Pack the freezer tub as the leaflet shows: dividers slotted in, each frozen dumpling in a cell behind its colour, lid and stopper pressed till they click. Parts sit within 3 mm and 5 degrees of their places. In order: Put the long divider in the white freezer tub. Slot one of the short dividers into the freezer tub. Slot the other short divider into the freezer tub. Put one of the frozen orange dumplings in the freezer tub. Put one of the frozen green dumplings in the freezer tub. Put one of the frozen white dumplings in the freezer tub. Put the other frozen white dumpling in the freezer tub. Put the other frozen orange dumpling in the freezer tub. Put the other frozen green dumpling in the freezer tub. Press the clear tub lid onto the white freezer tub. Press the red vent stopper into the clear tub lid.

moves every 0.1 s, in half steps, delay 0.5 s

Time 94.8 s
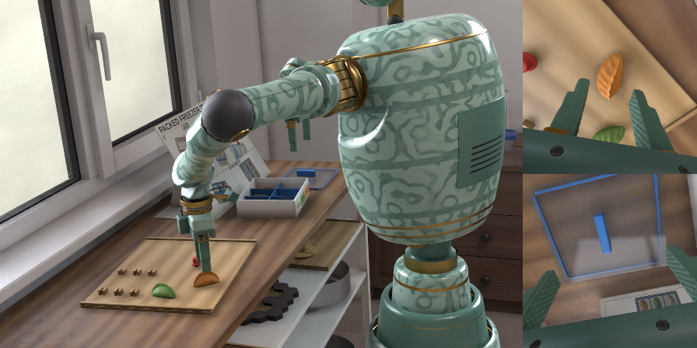C518 R517658799500600500461500408110e589599788 L455676628500600500528500404042e479577575

hold
L500500500500500500476
hold
hold
hold
L499498498
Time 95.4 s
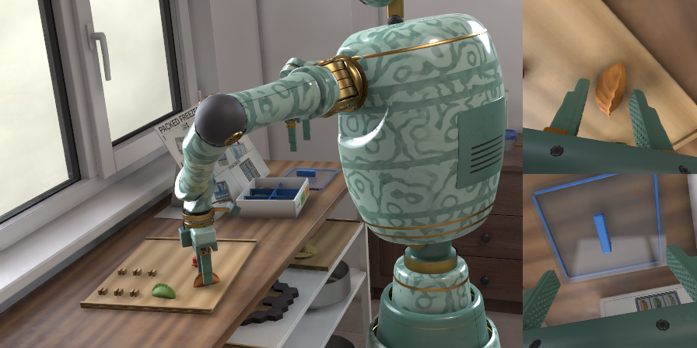C518 R517658799500600500461500408110e589599788 L456681628500600500528500404042e476579577

L499486498
L500470500
L499446502501498502500
L497428509501494504500e530486476
L486426529505482509500
